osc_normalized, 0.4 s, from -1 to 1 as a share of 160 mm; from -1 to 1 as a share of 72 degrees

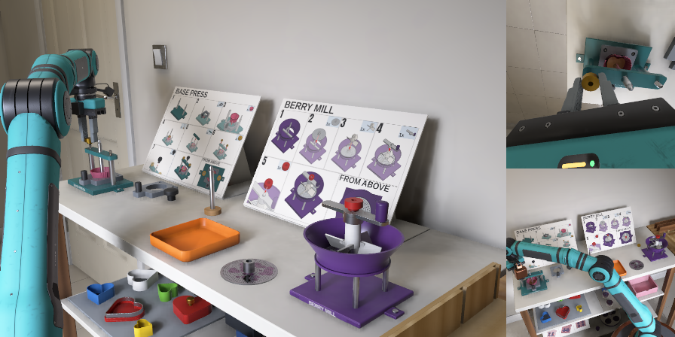R 501 750 134, 0 0 -100, 41 -91 0, 28. Camera -79 -794 444, 60 76 -26, 78 -62 -2

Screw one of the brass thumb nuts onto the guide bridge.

[-0.001, 0.001, -0.060, 0.000, 0.000, 0.000, 1.00]
